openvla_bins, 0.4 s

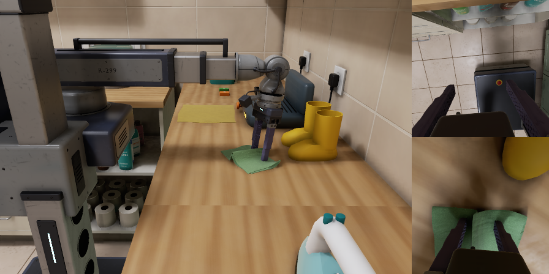R 151 45 891, -12 94 33, 41 35 -84, 42. L -674 -126 1303, 0 92 39, 100 0 -1, 80. Camera 1260, 0 -92 -39

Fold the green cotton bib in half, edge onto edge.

129 127 128 124 125 136 131 128 128 128 128 128 128 255
